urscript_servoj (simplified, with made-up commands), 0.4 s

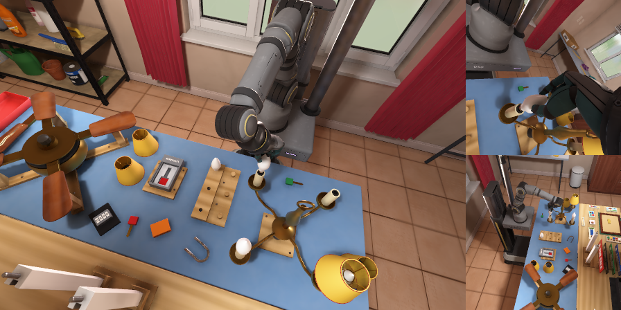R joints 21 10 11 97 24 100 -136, 368 7 1025, 0 0 -100, -58 81 0, 12, tips 13 23 104, 13 57 105, 5 37 53. Torso joints 497. Base. Camera 704 -23 1511, -54 -10 -83, -27 96 6
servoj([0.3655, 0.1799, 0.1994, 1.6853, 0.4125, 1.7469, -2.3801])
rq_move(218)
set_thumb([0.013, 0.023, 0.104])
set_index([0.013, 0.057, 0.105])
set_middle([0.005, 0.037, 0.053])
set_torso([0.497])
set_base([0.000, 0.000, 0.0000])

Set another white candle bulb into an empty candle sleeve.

servoj([0.3643, 0.1884, 0.1993, 1.7122, 0.4091, 1.7134, -2.3939])
rq_move(255)
set_thumb([0.014, 0.033, 0.101])
set_index([0.015, 0.046, 0.102])
set_middle([0.005, 0.038, 0.053])
set_base([0.000, 0.000, -0.0001])
